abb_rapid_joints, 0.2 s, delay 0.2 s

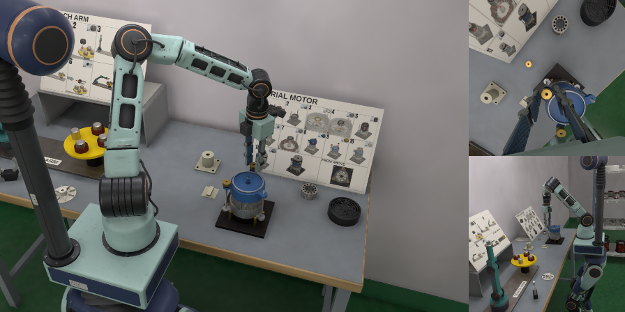R joints -24 40 -74 110 43 64 -34, 408 -232 176, 1 -1 -100, -55 -83 0, 34. Torso joints 384. Base. Camera -639 -455 1057, 75 21 -63, 29 -96 3
MoveAbsJ [-23.7,39.7,-74.5,109.8,43.1,64.5,-34.4], vmax, fine, tool0;
g_MoveTo 33.5;
Set_torso [384.3];
Set_base [0.0,0.0,0.0];

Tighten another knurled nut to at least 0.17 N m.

MoveAbsJ [-17.5,31.3,-62.8,109.5,32.6,59.2,-77.9], vmax, fine, tool0;
Set_base [-0.2,0.1,0.0];
